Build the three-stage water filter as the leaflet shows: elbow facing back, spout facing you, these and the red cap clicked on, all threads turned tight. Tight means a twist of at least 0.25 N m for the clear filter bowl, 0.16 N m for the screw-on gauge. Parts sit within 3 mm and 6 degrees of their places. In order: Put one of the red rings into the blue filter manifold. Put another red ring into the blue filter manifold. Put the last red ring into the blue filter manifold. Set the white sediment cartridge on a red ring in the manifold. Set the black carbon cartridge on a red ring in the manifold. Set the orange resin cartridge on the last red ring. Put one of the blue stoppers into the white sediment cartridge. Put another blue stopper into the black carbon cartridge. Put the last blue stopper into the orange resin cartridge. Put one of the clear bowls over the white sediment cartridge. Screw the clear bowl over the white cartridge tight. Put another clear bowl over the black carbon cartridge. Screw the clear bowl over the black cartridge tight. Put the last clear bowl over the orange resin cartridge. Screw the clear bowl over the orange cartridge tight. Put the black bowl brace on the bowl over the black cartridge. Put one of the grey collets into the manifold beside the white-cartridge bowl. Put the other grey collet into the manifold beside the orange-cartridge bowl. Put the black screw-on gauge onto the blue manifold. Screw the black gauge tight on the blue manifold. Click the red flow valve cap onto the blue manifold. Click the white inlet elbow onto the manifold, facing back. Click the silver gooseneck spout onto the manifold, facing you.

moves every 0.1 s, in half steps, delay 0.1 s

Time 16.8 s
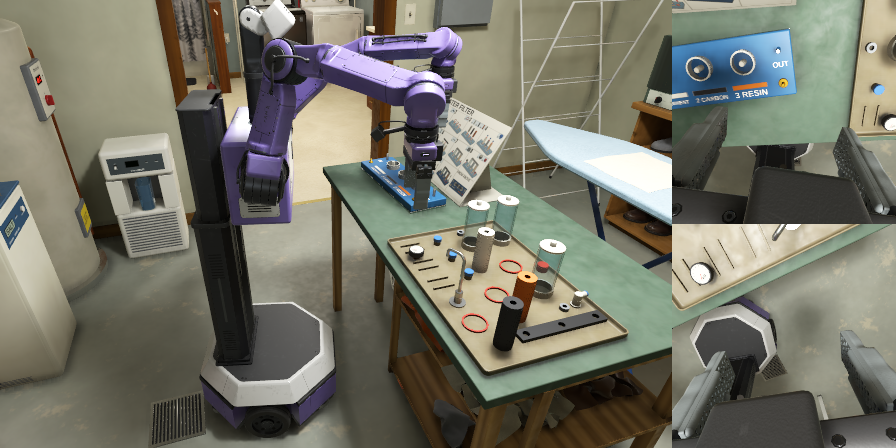C530 R543612469500600500506500400094e471549513 L575607584500600500506500400094e497568611

hold
R500496500 L500496500
R500484500e500486500 L500484500e500486500
R500468500e500468500 L500470500e500468500
R500452500e500452500 L500452500e500452500
R498438500e498446498 L498438500e502448500
R498436500e498446498 L498434500e502448500
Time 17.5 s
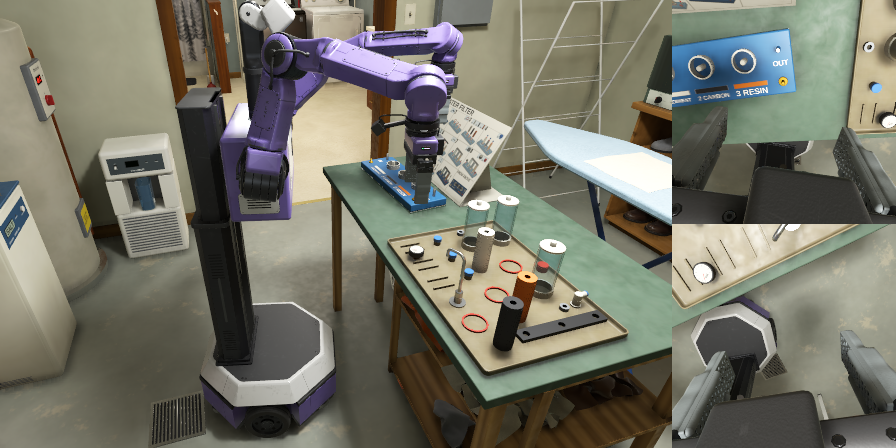C530 R543607469500600500506500400094e471543513 L575602584500600500506500400094e497562611

R500440500e498446498 L500440500e502448500
R500442500e500446500 L500442500e502448498
R500446500e500446500 L500446500e500446498
R500446500e500446500 L500444500e500446500
R500446500e500446500 L500446500e500446500
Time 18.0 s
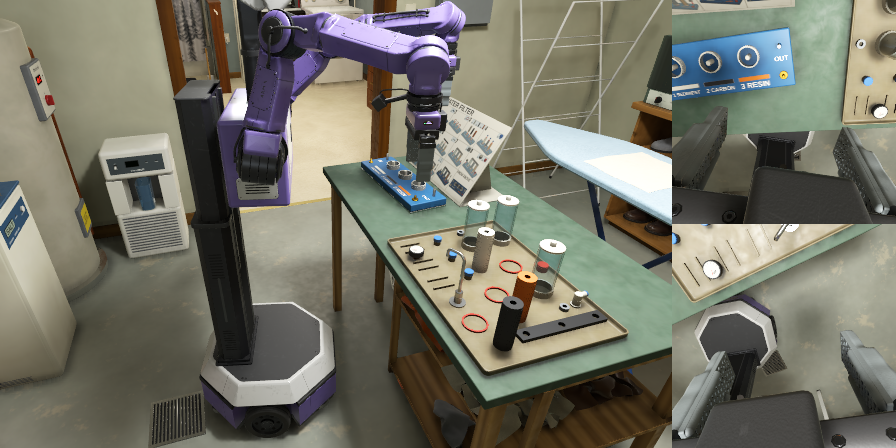C530 R543595469500600500506500400094e471534513 L575590584500600500506500400094e497553610

R500446500e500446500 L500446500e500446500
R500448500e500446500 L500448500e500446500
R500454500e500446502 L500454500e498444502
R500466500e503452504 L500466500e496448503
L500480500
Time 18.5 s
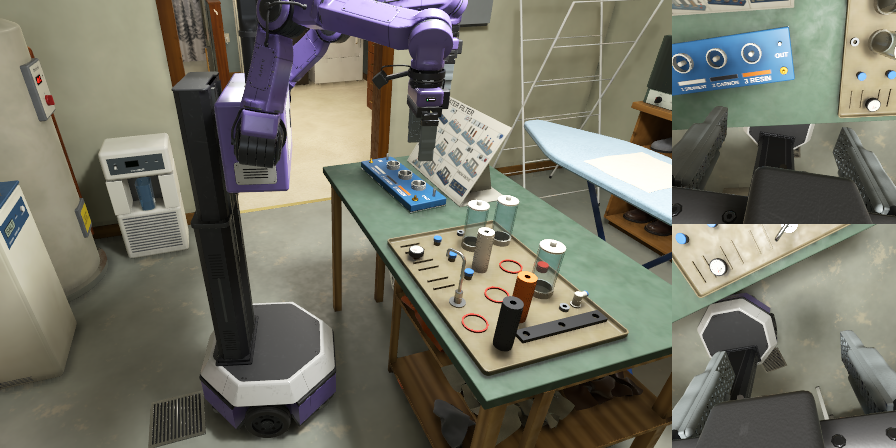C530 R543584469500600500506500400094e471521513 L575578584500600500506500400094e497539611

hold
hold
R500498500
hold
hold
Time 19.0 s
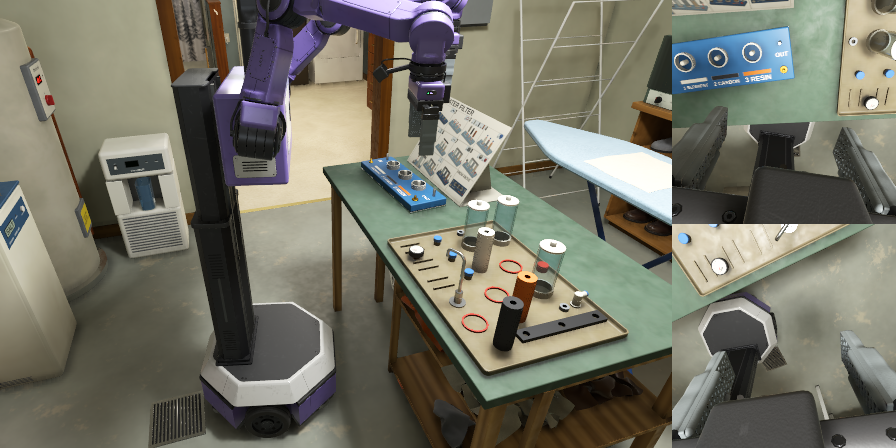C530 R543582469500600500506500400094e471519513 L575577584500600500506500400094e497537611

hold
B499500497
B498500491
B497500481
B495500471
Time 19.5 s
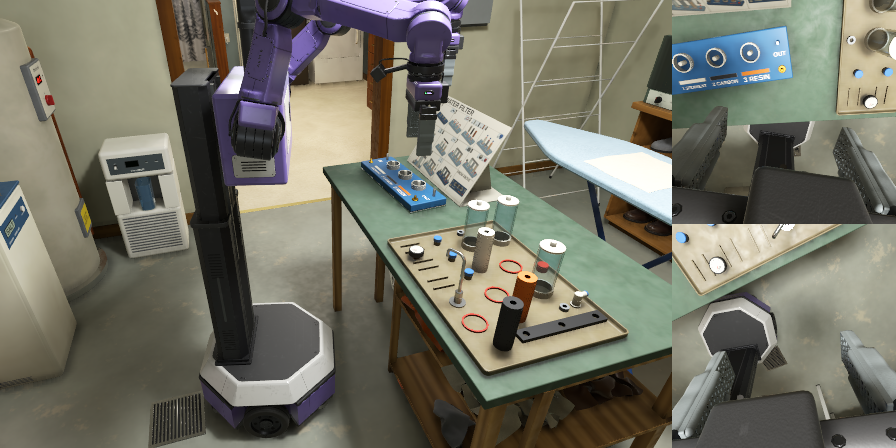C530 R541582468500600500505500400094e470519513 L575577582500600500505500400094e497537610

R497500496 B493500462
L497498496 B491500454
B489500446
R496498499 B488501439
L498498498 B487501433
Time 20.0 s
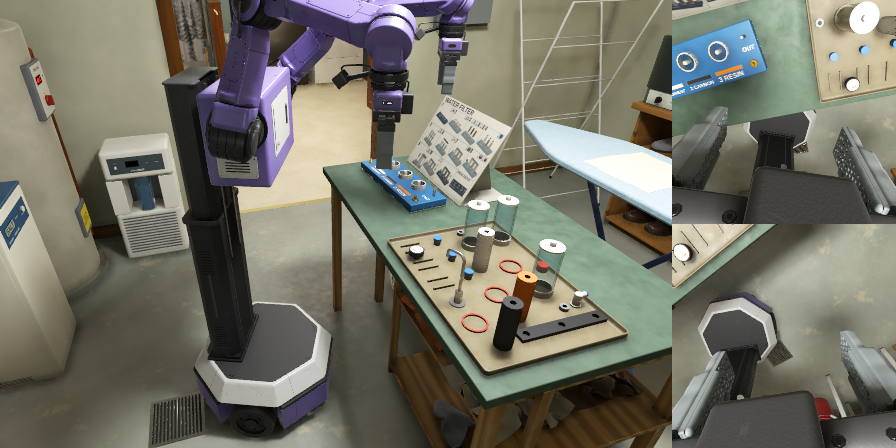C530 R520582451500600500488500401094e459519507 L572577558500600500488500401094e500537600

B486501429
L500500498 B485501425
B484501421
B484501418
L498498500 B484501417
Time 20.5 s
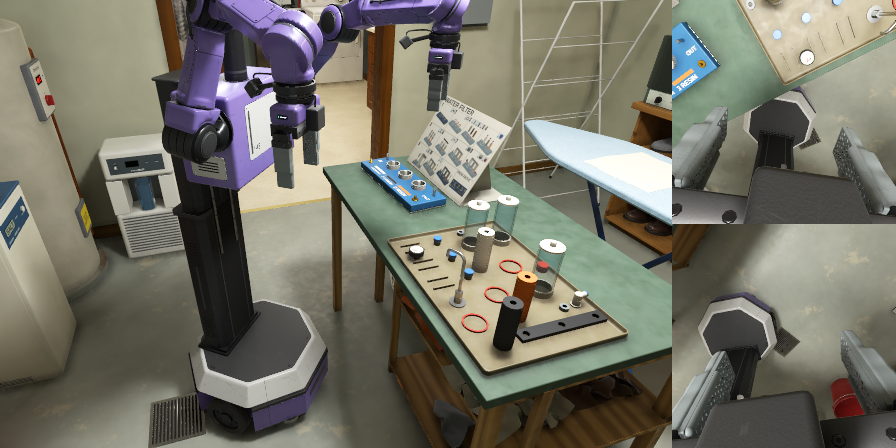C530 R474582430500600500459500409094e432519502 L557577515500600500458500409094e500538576

B484501418
R500500500 B484501419
B485501421
B485501425
B485501428
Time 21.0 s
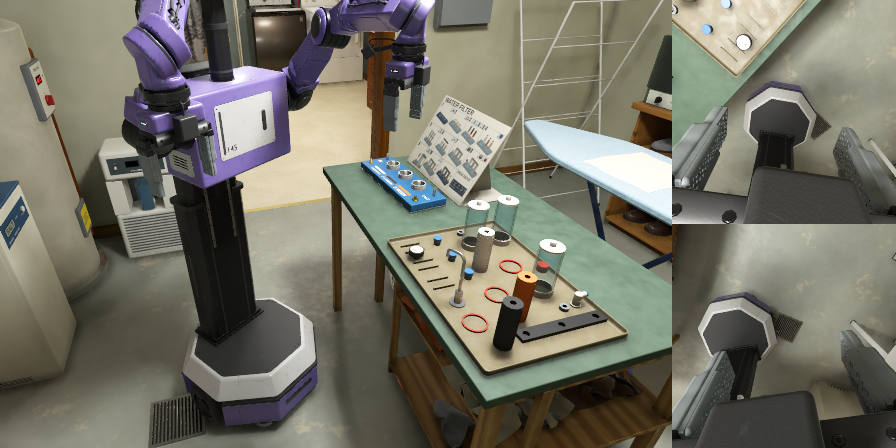C530 R427582424500600500434500425094e407519505 L530577482500600500434500425094e495538556

B486501432
B488501439
B490501448
L502500502 B492501457
R506500501 B494501466
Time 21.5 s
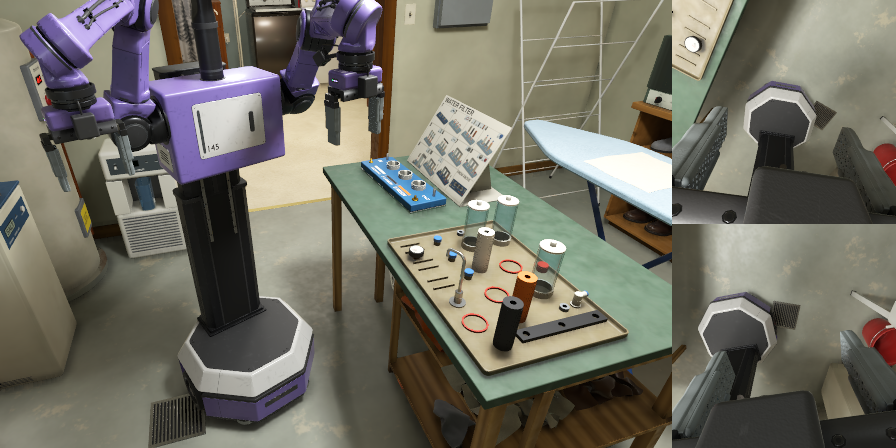C530 R391582428501600500419500441094e390519512 L505576463500600500419500441094e486538543

L506502501 B495501475
L504500501 B497501484
R504498499 L503500504
R504498499 B506500496
B516500492
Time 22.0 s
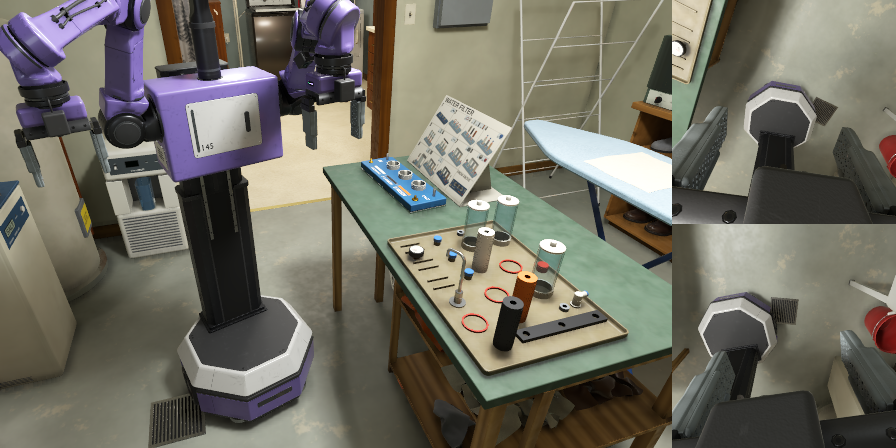C530 R383582430500600500416500445094e387519513 L499576459500600500416500446094e484537539

B529500485
B540500479
R502506491 B550499472
R499504494 L500504492 B557499468
B562498467
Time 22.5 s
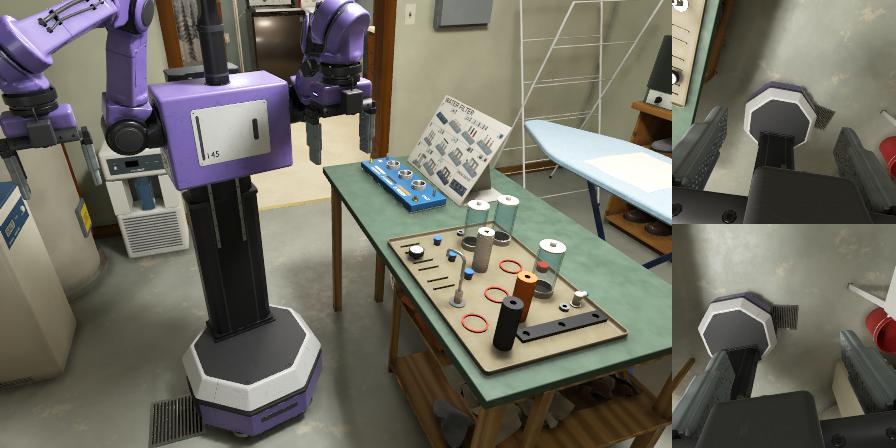C530 R385582416500600500413500451094e392519501 L502577436500600500413500451094e491537522

B565498466
B565498466
B562498468
B557498470
B549498474
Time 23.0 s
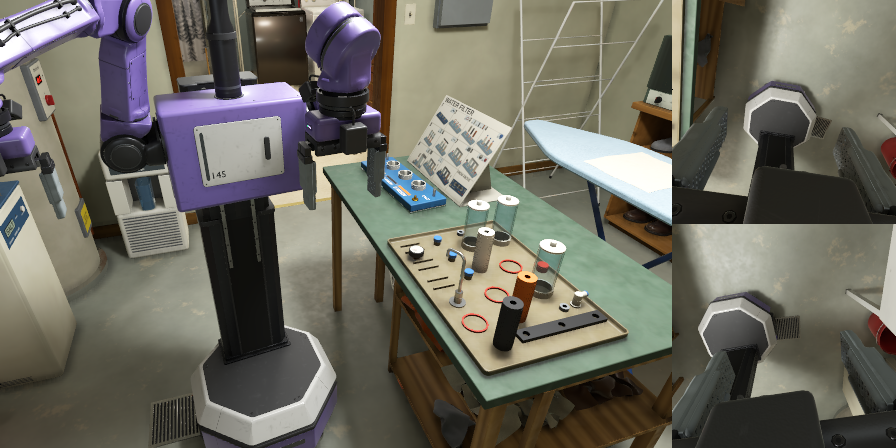C530 R383582390500600500408500462094e401519474 L502577396500600500408500462094e502537483

B539499480
B528499485
R500496508 L500494508 B516500492
R501496506 B506500501
L500496508 B503500513
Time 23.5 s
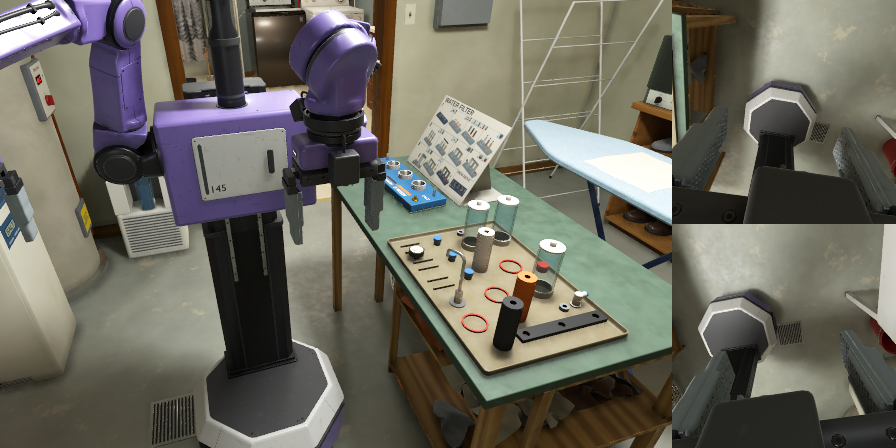C530 R381582377500600500405500467094e404519458 L500577377500600500405500467094e505537460

B505500526
R506500499 L506502501 B508500539
B511500550
B513500560
R504500499 L504500501 B514501568
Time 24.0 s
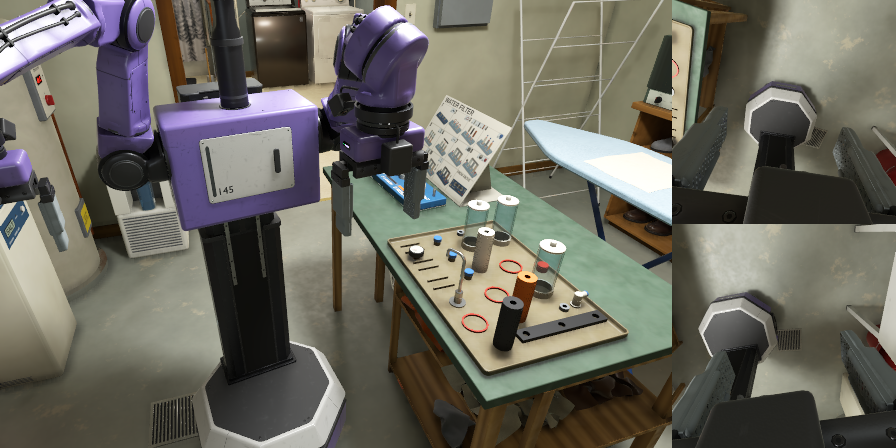C530 R400582368500600500410500456094e411519452 L518577383500600500410500456094e511537464

B516501574
B517501576
B517501576
R502500500 B516501574
B515501570
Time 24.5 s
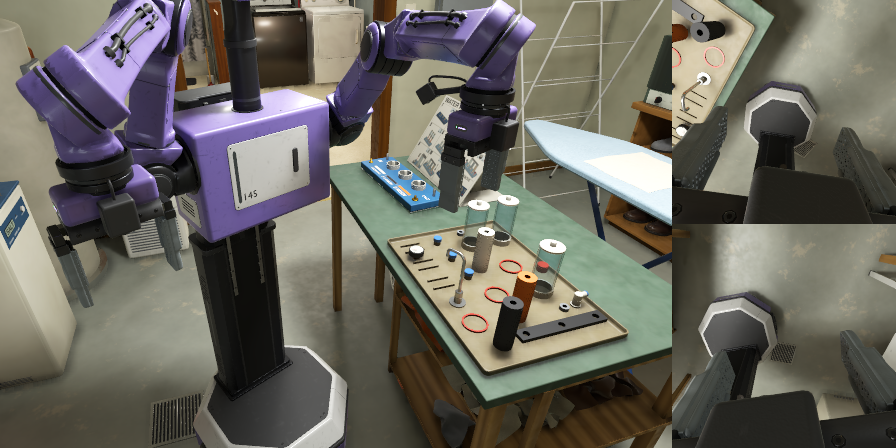C530 R449582355500600500428500431094e435519438 L557577405500600500428500431094e526537482

B514501564
B512501555
B510500543
R496500499 B507500531
L495498497 B504500519
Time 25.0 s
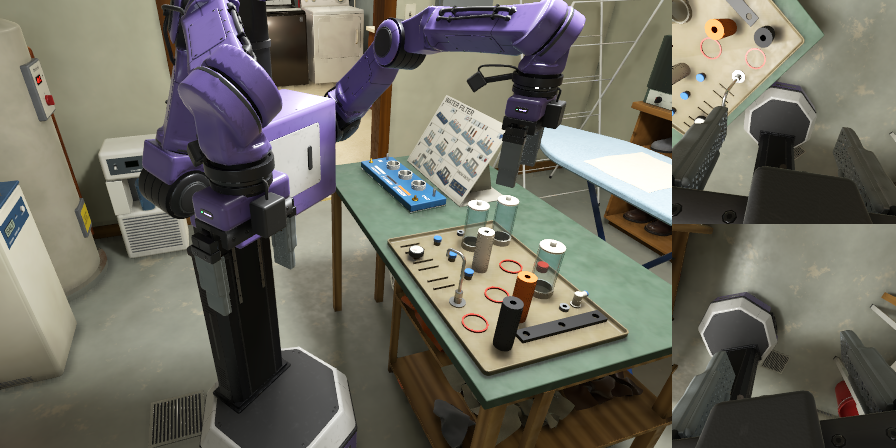C530 R478582355500600500441500419094e449519434 L576577423500600500441500419094e532537492

hold
R494498499 L495498497
hold
hold
hold
